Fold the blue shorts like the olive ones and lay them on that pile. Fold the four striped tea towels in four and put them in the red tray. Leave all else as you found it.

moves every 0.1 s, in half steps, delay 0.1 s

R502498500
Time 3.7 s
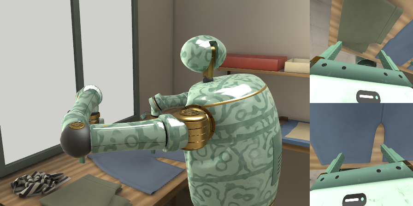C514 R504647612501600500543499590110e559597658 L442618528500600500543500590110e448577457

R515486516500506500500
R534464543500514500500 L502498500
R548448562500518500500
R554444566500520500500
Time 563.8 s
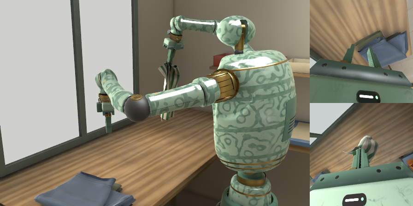C514 R522558714480595524584504555002e605516709 L450613582500600500518500402039e485572519

R447504464500496504500
R432504454500496504500
R432504456500496504500
R435504458500494504500
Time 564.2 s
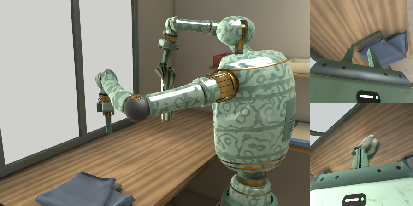C514 R513558708478595523582505556002e596515706 L450613582500600500518500402039e485572519

R435504458500494506500
R434504456500494506500
R436506456500496504500
R440512452500494504500
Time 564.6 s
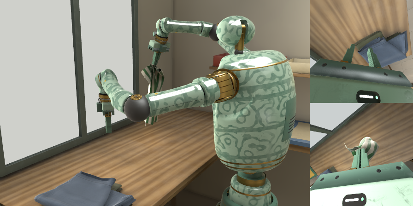C514 R499560699475594522580507560002e584517699 L450613582500600500518500402039e485572519

R446518450498494504500
R450522450498494502500
R450522448498492502500
R450522446498492502500
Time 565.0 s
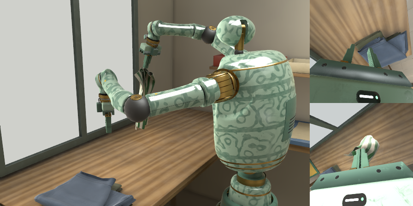C514 R487563689473594520577509563002e573520691 L450613582500600500518500402039e485572519

R456524449498494502500e459516459
R482538453498496500500e479510479
R510554456498496498500e496508504
R527562459496496494500e504508514
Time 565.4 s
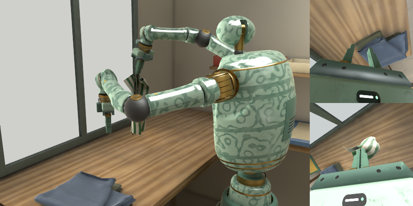C514 R478570678472594518574510566002e565523684 L450613582500600500518500402039e485572519

R529564459496498494500
R531568461496500492500
R533570463496500490500
R537572467494500490500
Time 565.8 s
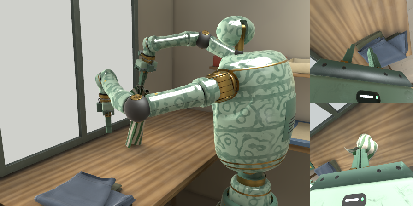C514 R484584669475596515574508567002e565525686 L450613582500600500518500402039e485572519

R537572467494500492500
R537572467494500492500
R535572465494500490500
R535572465494500490500
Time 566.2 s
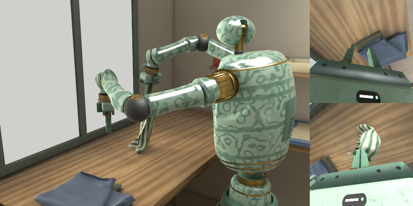C514 R491599662481598512574506567002e564530689 L450613582500600500518500402039e485572519

R535572465496498492500
R535566467496500492500
R533562469496500492500
R533560471494500492500
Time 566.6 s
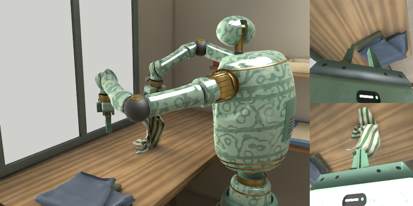C514 R498614655488599508574504567002e562536689 L450613582500600500518500402039e485572519

R533560469494500492500
R531560469496500494500
R531560469496500494500
R531558469496500494500
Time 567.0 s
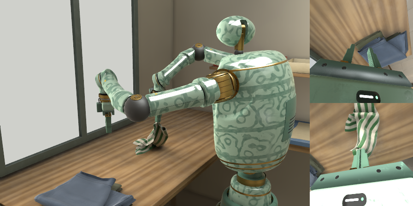C514 R505628649493600504575502566002e559542688 L450613582500600500518500402039e485572519

R533558471496500492500
R533560471496500492500
R533560469496500494500
R533558465496500496500
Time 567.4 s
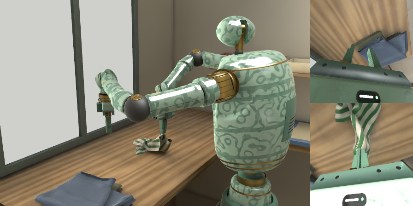C514 R511641642499600501575500566002e556550686 L450613582500600500518500402039e485572519

R535556463498500496500e487528480
R537556461498500496500e485528475
R539554461498500496500
R539554463498500496500
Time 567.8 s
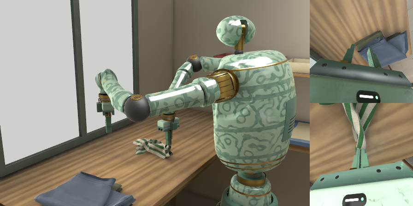C514 R518653634502600499575499566002e554557682 L450613582500600500518500402039e485572519

R537554463496500496500
R531550467
R525540471e498540486
R515522483e500528494
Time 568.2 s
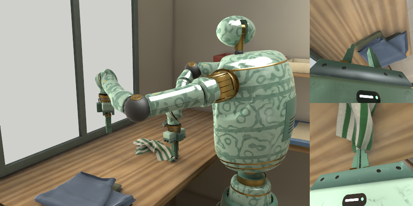C514 R526665627504600497575499566002e552565678 L450613582500600500518500402039e485572519

R508508494
hold
hold
hold
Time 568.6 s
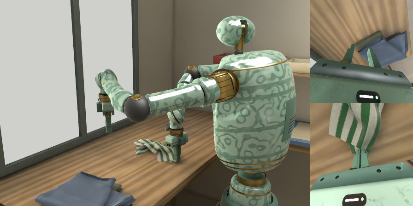C514 R528668624504600497575499566002e552568677 L450613582500600500518500402039e485572519

R522500505502496502500
R544500512502492504500
R557500516502492504500
R559500516502492502500
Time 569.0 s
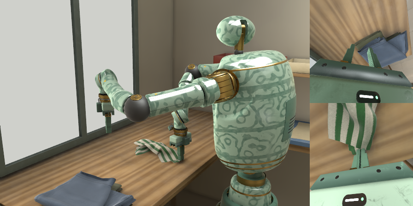C514 R534668626502600498572500569002e552567679 L450613582500600500518500402039e485572519

R559500516502492502500e515504527
R553500514502492504540e519518533
R534500509502496502540e513516524
R512500502500500500528
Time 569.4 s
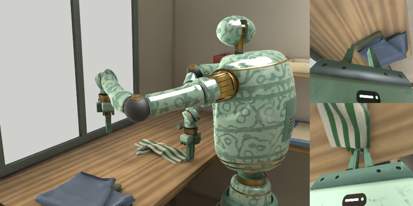C514 R545668629500600500569500573031e555568685 L450613582500600500518500402039e485572519

hold
hold
hold
R500478502502498500500
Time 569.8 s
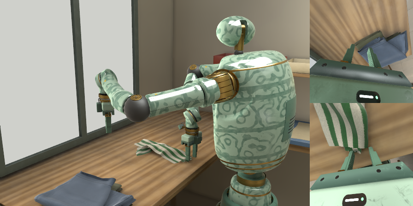C514 R545668629500600500569500572044e556569686 L450613582500600500518500402039e485572519

R500456504502496500500
R502444504500494500500
R502448504500492500500
R501458516500484500500
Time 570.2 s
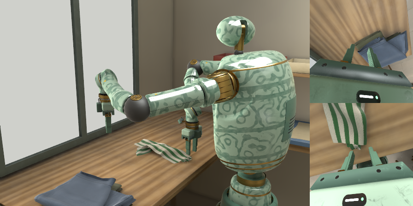C514 R545659630500600500566500575044e556562687 L450613582500600500518500402039e485572519

R501468532500474500500
R499474540500466500500
R499474540500466498500
R499474538500466498500
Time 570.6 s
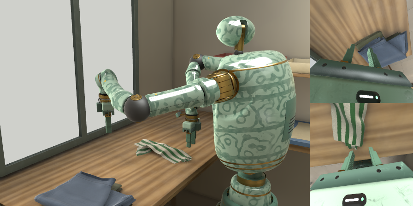C514 R545652636499600500550500586044e560555692 L450613582500600500518500402039e485572519

R499474538500466500500
R499474540502466500500
R501474540502468500500
R499476540500468500500
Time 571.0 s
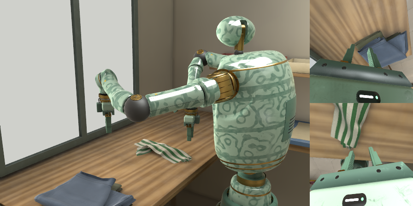C514 R545647645500600500527500596044e566550699 L450613582500600500518500402039e485572519

R499474540500466500500
R499474540500466500500
R499474538502466500500
R499476538502466500500
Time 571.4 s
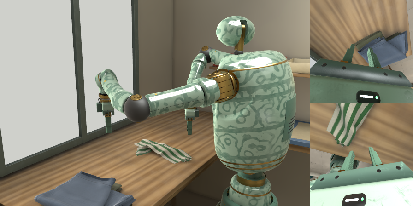C514 R545641653500600500503500600044e573547706 L450613582500600500518500402039e485572519

R501478536500468500500
R501484524500480500500
hold
hold
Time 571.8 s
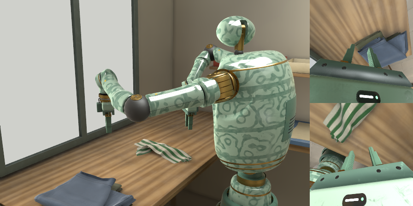C514 R545638659500600500485500599044e580544710 L450613582500600500518500402039e485572519

R500500500
hold
B503500500
B509500500
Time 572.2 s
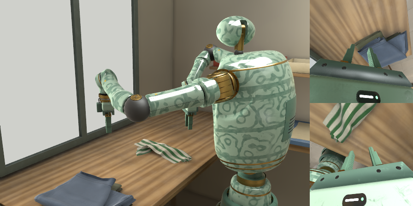C514 R545638660500600500485500599044e580544710 L450613582500600500518500402039e485572519

B515501500
B517501500
B515501500
B510500500
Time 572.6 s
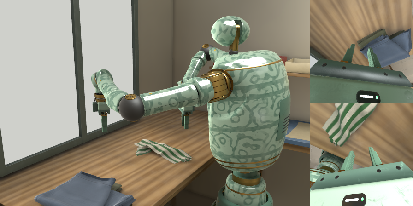C514 R539638663500600500485500599044e575544713 L445613585500600500518500402039e480572522

hold
hold
hold
hold
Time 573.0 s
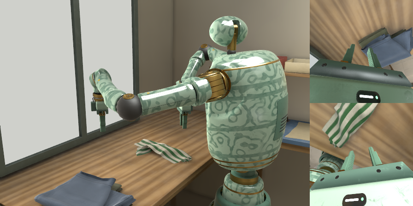C514 R538638663500600500485500599044e573544714 L444613586500600500518500402039e478572523

hold
R492492508500486500500 L522498501500486500500
R482482515500472500500 L544498500500470500500
R479478519500466500500 L554498500500464500500
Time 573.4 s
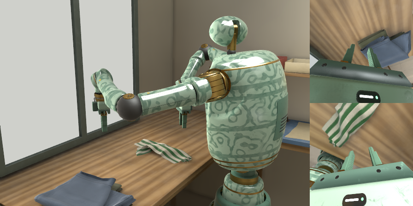C514 R537637665500600500479500598044e574544714 L447613586500600500525500403039e478572523

R479480519500468500500 L554498502500464500500
R479482519500468500500 L552498502500464500500
R479480517500466500500 L552498502500464498497
R479480517500466500500 L552498502500464498500
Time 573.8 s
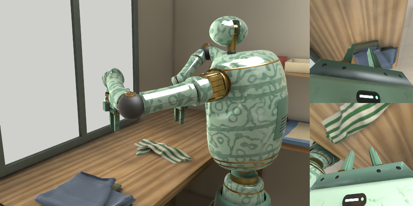C514 R532633669500600500456500590044e576544716 L458613587499600500550501413039e480570518

R479480519502468500500 L552498502500464498500
R479482519502468500500 L552496502500464498500
R479482517500468500500 L552498502500464500500
R473486515500468500500 L552502512500464500500
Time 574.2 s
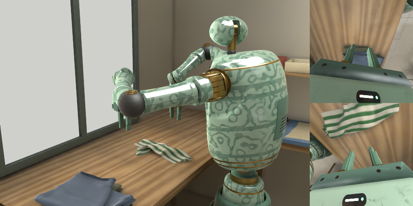C514 R528629672500600500435500576044e577544716 L469612587500600500571500430036e480568516

R468492513500470500500 L551506524500466498500
R464496511500470500500 L549506530500468498500
R464496511500470502500 L549506530500468500500
R464496511500470502500 L551508528500466500500
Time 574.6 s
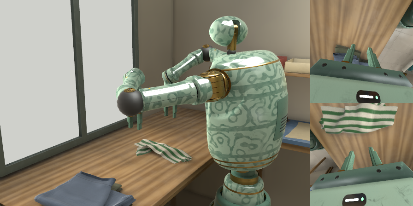C514 R521627675501600500420501559044e575546716 L479614592500600500586500449036e479567519

R466496511500470502497 L551508528500466500500
R464496511500470500500 L549506528500466498500
R464496511502470500500 L549506528500466498500
R464496511502470502500 L549508528500466500500
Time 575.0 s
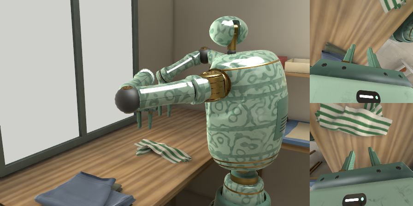C514 R513626678501600499408501540041e572549714 L490616598500600500596500472036e476566526

R466496511500470502500 L549508528500466500500
R464496511500470500500 L551506530502466500500
R464494511500470500500 L551506530502466498500
R464494511500470502500 L551508528500466498500
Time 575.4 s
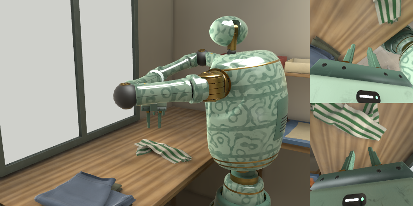C514 R505626680501600500402501519041e568552712 L500617604500600500600500497036e474565535

R464496511500470502500 L549508528500468500500
R464500507500468502500 L543508527500472500500
R466502505502468500497 L533510523500476500500
R466502503502468500500 L529512521500478500500
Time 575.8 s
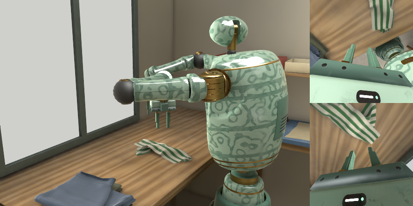C514 R498625683500600499400500496041e564555709 L509619610500600500598500519036e473563546

R468502503500470500500 L531514521500478498500
R468502503500470502500 L531512521502478500500
R466502505500468502500 L531512521502478500500
R464502503500468502500 L531512521500478500500e503512538
